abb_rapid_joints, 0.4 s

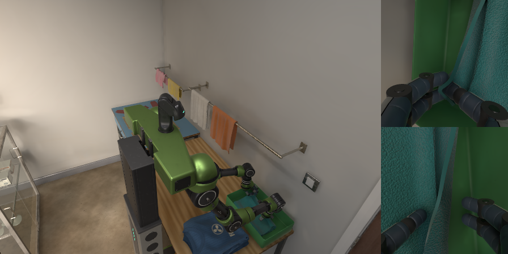R joints 3 25 65 11 -103 -10, 659 -193 51, 46 26 -85, 88 -1 47, 43, tips 0 -31 145, 12 30 147, -12 29 147. L joints -23 31 63 9 -95 16, 681 -38 97, 57 -18 -80, -81 2 -59, 0, tips 0 5 145, 12 -4 147, -12 -4 147. Torso joints 673. Base. Camera -287 -760 1349, 43 73 -54, 87 -49 3
T_ROB_R: MoveAbsJ [3.2,25.4,64.9,11.3,-103.2,-10.1], vmax, fine, tool0;
T_ROB_R: g_MoveTo 42.9;
T_ROB_R: Set_thumb [0.0,-30.7,145.4];
T_ROB_R: Set_index [11.5,29.7,146.9];
T_ROB_R: Set_middle [-11.5,28.9,147.1];
T_ROB_L: MoveAbsJ [-22.6,31.1,62.8,8.5,-95.2,16.1], vmax, fine, tool0;
T_ROB_L: g_MoveTo 0.0;
T_ROB_L: Set_thumb [0.0,5.2,145.1];
T_ROB_L: Set_index [11.5,-3.9,146.8];
T_ROB_L: Set_middle [-11.5,-4.0,146.7];
Set_torso [672.9];
Set_base [0.0,0.0,0.0];

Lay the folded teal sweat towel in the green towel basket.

T_ROB_R: MoveAbsJ [3.5,26.4,63.7,11.3,-102.4,-10.0], vmax, fine, tool0;
T_ROB_R: g_MoveTo 40.6;
T_ROB_R: Set_thumb [0.0,-29.7,145.4];
T_ROB_R: Set_index [11.5,28.7,146.9];
T_ROB_R: Set_middle [-11.5,27.4,147.1];
T_ROB_L: g_MoveTo 0.3;
T_ROB_L: Set_thumb [0.0,-27.6,121.2];
T_ROB_L: Set_index [11.5,22.6,130.1];
T_ROB_L: Set_middle [-11.5,21.6,131.1];
Set_base [0.1,-0.2,0.0];
